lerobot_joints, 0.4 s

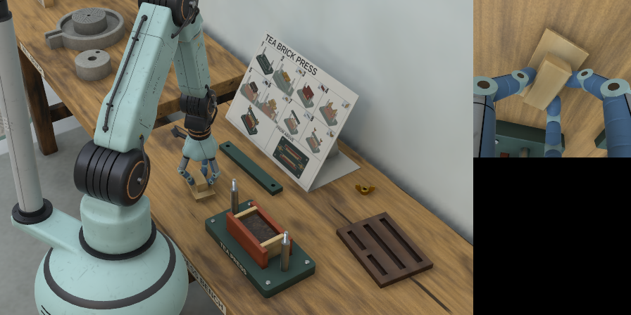R joints -9 36 127 -3 13 48, 366 63 840, -1 0 -100, 82 -58 -1, 32, tips 0 -28 147, 18 12 145, -18 13 145. Torso joints 314. Base. Camera -746 -792 2060, 64 43 -63, 55 -84 -1
{"j1.pos": -9.3, "j2.pos": 36.1, "j3.pos": 126.7, "j4.pos": -3.5, "j5.pos": 13.3, "j6.pos": 48.1, "grip.pos": 23, "thumb_x.pos": 0.0, "thumb_y.pos": -28.3, "thumb_z.pos": 146.9, "index_x.pos": 18.3, "index_y.pos": 12.4, "index_z.pos": 145.0, "middle_x.pos": -17.7, "middle_y.pos": 12.7, "middle_z.pos": 145.0, "t1.pos": 313.7, "forward.pos": 0.0, "left.pos": 0.0, "turn_left.pos": 0.0}

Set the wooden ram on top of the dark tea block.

{"j1.pos": -9.4, "j2.pos": 33.1, "j3.pos": 128.0, "j4.pos": -3.9, "j5.pos": 14.1, "j6.pos": 48.5, "grip.pos": 12, "thumb_x.pos": 0.0, "thumb_y.pos": -14.4, "thumb_z.pos": 142.1, "index_x.pos": 14.3, "index_y.pos": 2.5, "index_z.pos": 142.0, "middle_x.pos": -13.7, "middle_y.pos": 2.8, "middle_z.pos": 142.0, "t1.pos": 313.8, "forward.pos": -0.1, "left.pos": 0.0, "turn_left.pos": 0.0}
